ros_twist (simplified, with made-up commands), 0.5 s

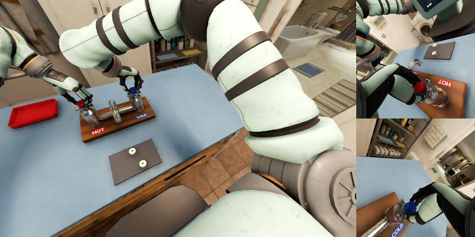R 559 -96 144, 0 0 -100, 27 -96 0, 23, tips 13 19 104, 20 54 106, 5 54 105. L 559 85 144, -1 0 -100, 49 87 0, 22, tips 13 -21 105, 20 -56 105, 6 -55 105. Base. Camera 149 -41 466, 49 -36 -79, -49 -87 8

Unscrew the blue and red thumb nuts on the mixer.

right_twist: {linear: {x: 0.000, y: 0.001, z: -0.001}, angular: {x: 0.00, y: 0.00, z: 0.33}}
right_gripper: {position: 0.004}
right_thumb: {thumb_x: 0.004, thumb_y: 0.040, thumb_z: -0.015}
right_index: {index_x: -0.004, index_y: -0.021, index_z: -0.009}
right_middle: {middle_x: -0.002, middle_y: -0.020, middle_z: -0.010}
left_twist: {linear: {x: 0.000, y: 0.000, z: -0.001}, angular: {x: 0.01, y: -0.01, z: 0.33}}
left_gripper: {position: 0.004}
left_thumb: {thumb_x: 0.004, thumb_y: -0.038, thumb_z: -0.018}
left_index: {index_x: -0.003, index_y: 0.020, index_z: -0.006}
left_middle: {middle_x: -0.002, middle_y: 0.019, middle_z: -0.006}
cmd_vel: {linear: {x: 0.000, y: 0.000}, angular: {z: 0.000}}
